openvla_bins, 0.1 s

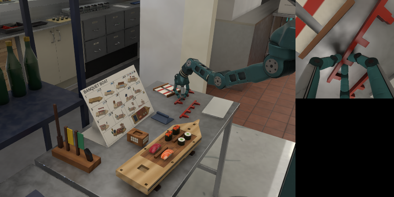R 219 -10 1792, 5 90 43, 86 18 -48, 18, tips 0 -17 152, 15 9 153, -15 9 153. Base. Camera 831, 2 -89 -46

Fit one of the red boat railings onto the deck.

128 128 128 128 128 128 2 128 126 128 126 128 128 125 130 127 128 128 128
